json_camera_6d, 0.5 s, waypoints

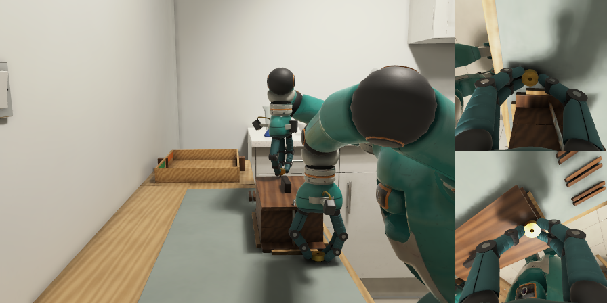R 144 46 1091, 2 99 17, 49 -16 86, 17, tips 0 -18 145, 12 16 146, -12 16 146. L 181 203 809, 1 99 17, -100 1 1, 21, tips 0 19 145, 12 -19 147, -12 -19 147. Base. Camera 1197, -2 -99 -17
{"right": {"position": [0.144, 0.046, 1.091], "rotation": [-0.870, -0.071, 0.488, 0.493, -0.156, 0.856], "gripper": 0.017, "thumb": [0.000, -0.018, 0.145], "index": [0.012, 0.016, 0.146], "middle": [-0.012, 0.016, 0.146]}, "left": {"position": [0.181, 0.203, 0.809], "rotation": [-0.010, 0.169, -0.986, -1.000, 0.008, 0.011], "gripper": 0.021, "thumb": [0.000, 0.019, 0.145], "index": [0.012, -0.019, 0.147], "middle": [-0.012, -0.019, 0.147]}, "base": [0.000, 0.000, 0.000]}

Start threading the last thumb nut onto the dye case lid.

{"right": {"position": [0.144, 0.046, 1.090], "rotation": [-0.870, -0.071, 0.488, 0.493, -0.156, 0.856], "gripper": 0.002, "thumb": [0.000, -0.005, 0.140], "index": [0.012, 0.006, 0.142], "middle": [-0.012, 0.005, 0.142]}, "left": {"position": [0.181, 0.192, 0.808], "rotation": [-0.010, 0.169, -0.986, -1.000, 0.008, 0.011], "gripper": 0.002, "thumb": [0.000, 0.000, 0.137], "index": [0.012, -0.005, 0.141], "middle": [-0.012, -0.004, 0.141]}, "base": [0.000, 0.000, 0.000]}
